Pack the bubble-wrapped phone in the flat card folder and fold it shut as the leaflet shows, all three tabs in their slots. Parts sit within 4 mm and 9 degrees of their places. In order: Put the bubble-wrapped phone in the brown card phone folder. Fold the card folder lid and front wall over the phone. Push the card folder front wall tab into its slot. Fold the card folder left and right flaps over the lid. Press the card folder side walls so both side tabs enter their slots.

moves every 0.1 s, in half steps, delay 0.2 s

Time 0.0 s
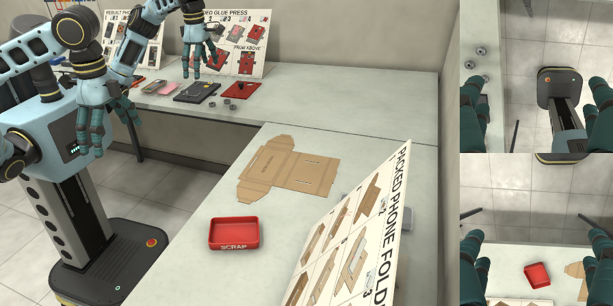C533 R426584405500600500539500592112t519434631i519566631m481566631r481434631e354557406 L467586505500600500461500408112t519566631i519434631m481434631r481566631e417559556

R498500500 L498500500
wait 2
Re500492496 Le502494504
hold
Re495480492 Le503482510
Re493478491 Le503480510
Re491472489 Le503474514
Re493470487 Le505472514
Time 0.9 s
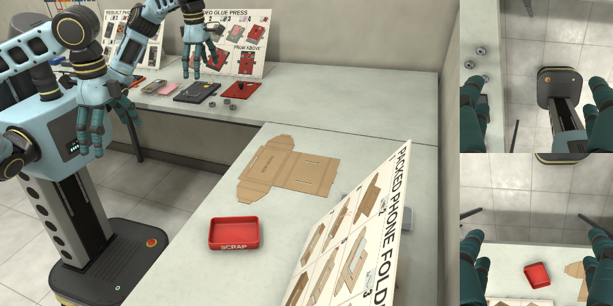C533 R426584405500600500539500592112t519434631i519566631m481566631r481434631e353554405 L467586505500600500461500408112t519566631i519434631m481434631r481566631e417557558

Re493468487 Le505470516
Re493464485 Le505466516
Re493462485 Le505464516
Re493458485 L498500502e505462516
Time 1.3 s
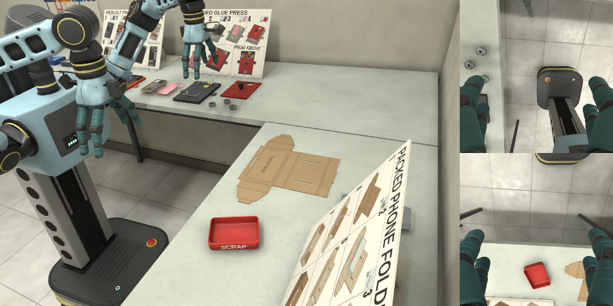C533 R426584405500600500539500592112t519434631i519566631m481566631r481434631e352550403 L466586505500600500461500408112t519566631i519434631m481434631r481566631e417553560

R498500500e493456485 Le507460515
Re495454484 Le507458515
Re497454484 L498500500e509458513
Re497454486 Le509458511
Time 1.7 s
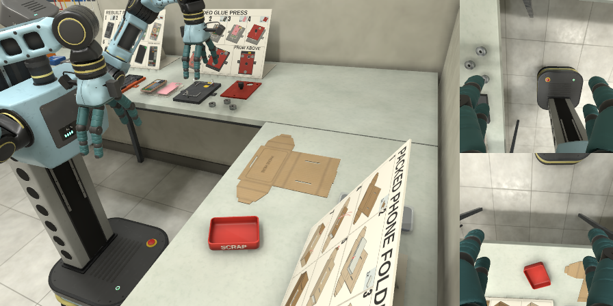C533 R426584405500600500539500592112t519434631i519566631m481566631r481434631e350541400 L467587505500600500461500408112t519566631i519434631m481434631r481566631e418545563

Re499456486 Le509458511
Re499456488 Le509458509
Re501456488 Le509460509
Re501456488 Le511460507
